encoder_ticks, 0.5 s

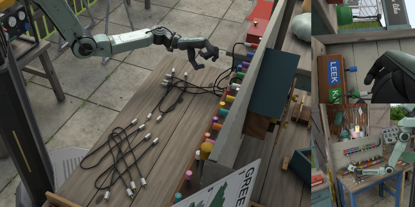R joints -7 14 75 -80 -49 36, 729 -115 126, 26 -82 -52, 89 0 45, 21, tips 22 28 129, 23 84 130, 8 53 90, -13 49 80. Torso joints 767. Base. Camera 163 -1175 980, 21 70 -68, 96 -29 0
1964,2210,2901,1141,1489,2463,21,22,28,129,23,84,130,8,53,90,-13,49,80,767,0,0,2048

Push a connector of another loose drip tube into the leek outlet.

1995,2164,3089,1582,1382,2424,21,22,29,129,23,83,130,8,53,89,-13,49,80,767,0,0,2048
